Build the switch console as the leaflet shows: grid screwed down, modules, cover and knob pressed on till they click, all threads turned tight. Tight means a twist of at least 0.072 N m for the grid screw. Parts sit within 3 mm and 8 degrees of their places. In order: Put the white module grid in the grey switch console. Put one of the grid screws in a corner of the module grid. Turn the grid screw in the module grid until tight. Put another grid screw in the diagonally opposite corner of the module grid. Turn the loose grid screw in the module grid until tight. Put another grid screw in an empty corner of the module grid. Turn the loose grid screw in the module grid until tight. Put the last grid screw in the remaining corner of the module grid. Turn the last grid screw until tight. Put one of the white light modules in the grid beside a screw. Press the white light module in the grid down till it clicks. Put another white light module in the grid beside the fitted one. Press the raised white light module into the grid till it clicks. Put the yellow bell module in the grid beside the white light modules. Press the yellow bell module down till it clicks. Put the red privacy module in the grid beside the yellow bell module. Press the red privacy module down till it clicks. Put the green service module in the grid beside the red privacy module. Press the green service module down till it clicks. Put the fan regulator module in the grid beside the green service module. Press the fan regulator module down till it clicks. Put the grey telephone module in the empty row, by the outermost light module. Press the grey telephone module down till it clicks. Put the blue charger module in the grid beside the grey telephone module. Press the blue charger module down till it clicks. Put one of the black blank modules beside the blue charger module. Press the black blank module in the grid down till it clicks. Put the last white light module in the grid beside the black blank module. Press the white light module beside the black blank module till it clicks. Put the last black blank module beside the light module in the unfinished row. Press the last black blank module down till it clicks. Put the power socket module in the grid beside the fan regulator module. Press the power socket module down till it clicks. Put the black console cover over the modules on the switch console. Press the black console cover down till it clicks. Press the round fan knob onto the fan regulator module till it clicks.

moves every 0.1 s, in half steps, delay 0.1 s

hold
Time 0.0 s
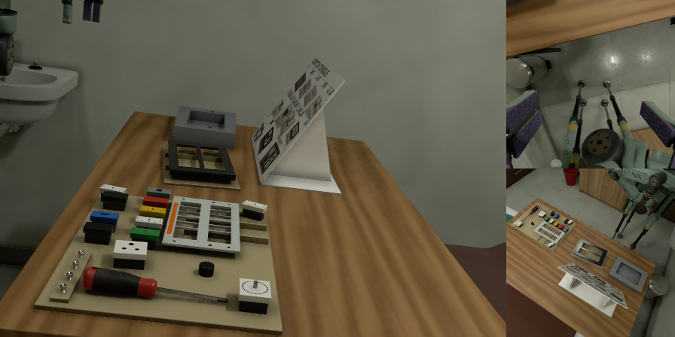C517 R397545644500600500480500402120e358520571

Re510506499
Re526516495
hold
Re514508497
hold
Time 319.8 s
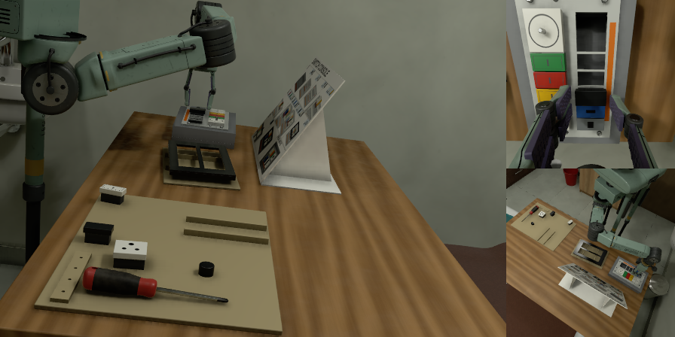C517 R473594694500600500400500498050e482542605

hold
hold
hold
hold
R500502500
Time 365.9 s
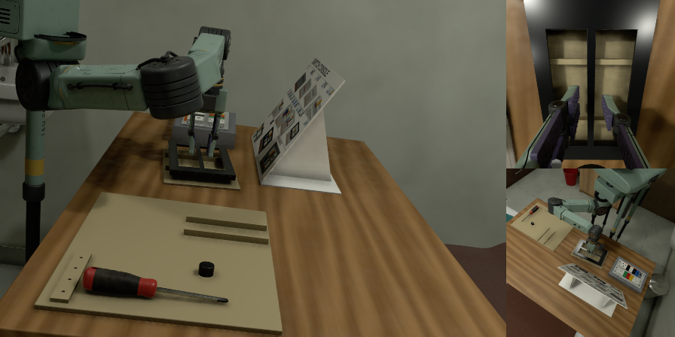C517 R482604605500600500401500486030e471554516

hold
R500502500
R500500500499500498470
hold
R500500500
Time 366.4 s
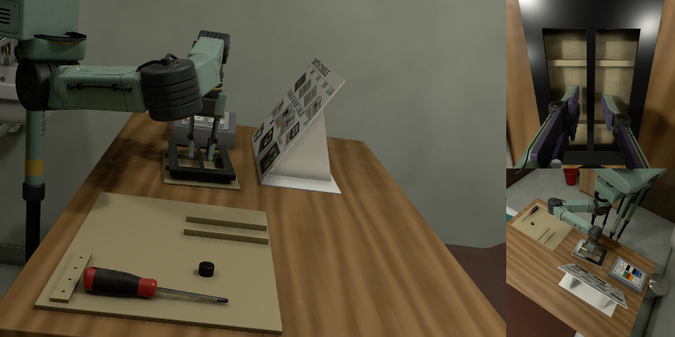C517 R482605605500600500401500486029e470554516

hold
hold
hold
hold
hold
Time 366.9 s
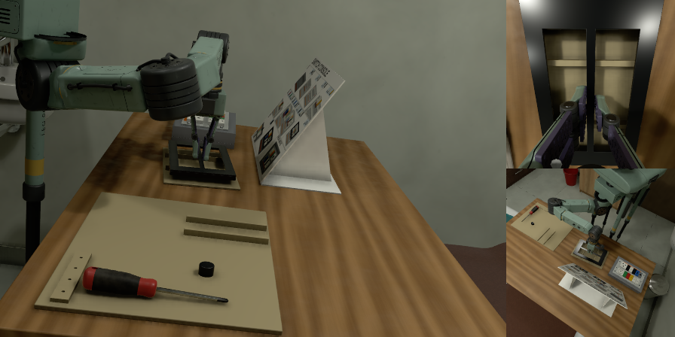C517 R482605605501600500401501486010e470554516

hold
hold
hold
hold
R500482500
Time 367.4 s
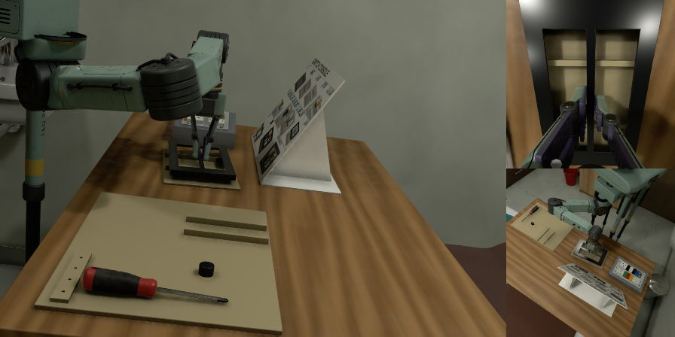C517 R482605605501600500401501486010e470554516

R501462502
R499436511
R500422525498502501500
R497428560498504501500
R497444596501504502500
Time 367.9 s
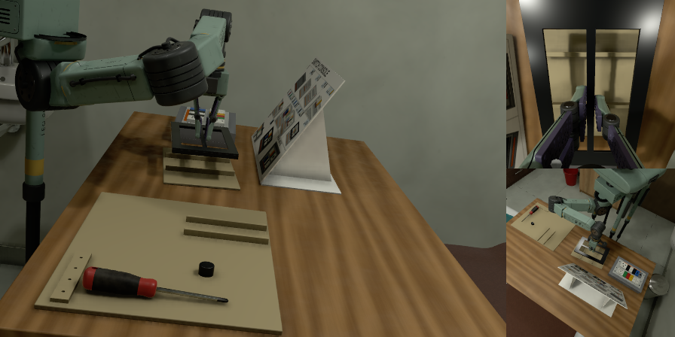C517 R482590611500600500401500488010e473544523

R496466618500504500500
R497482626502504499500
R495494627502506499500
R496500624502506499500
R497500626
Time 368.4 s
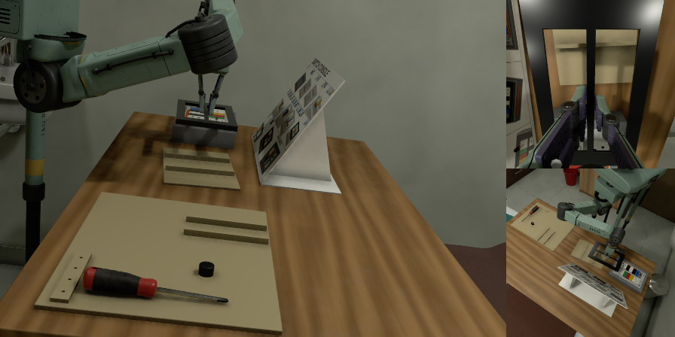C517 R481585644499600499400499492010e483535555

R497500626504504499500
R498502623502506499500
R497504621501506497500
R497508613501504497500
R497510596503504497500
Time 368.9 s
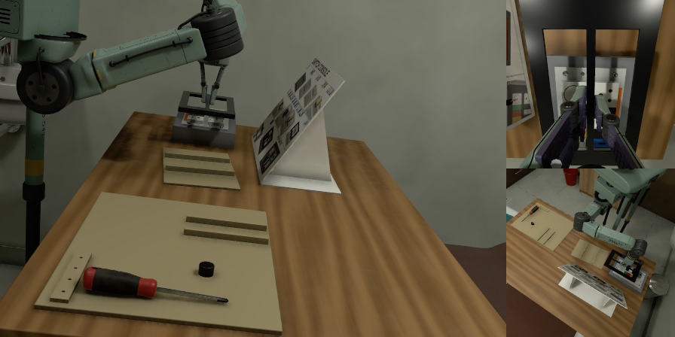C517 R480585676500600499400500496010e484534586

R501518576
R501524559502502499500
R503524533
R501520515
R501514502
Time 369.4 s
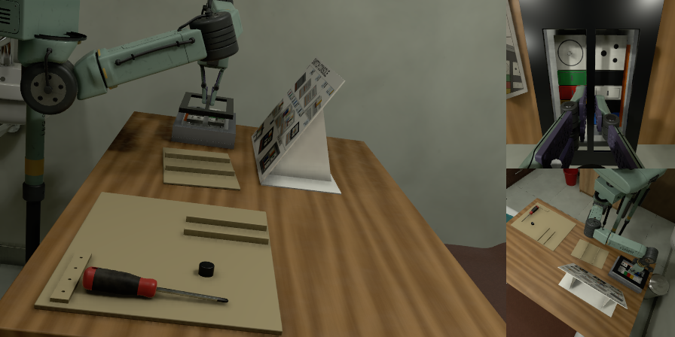C517 R480590689500600500400500498010e482538599

hold
hold
hold
R500508500
R500516500
R500518500
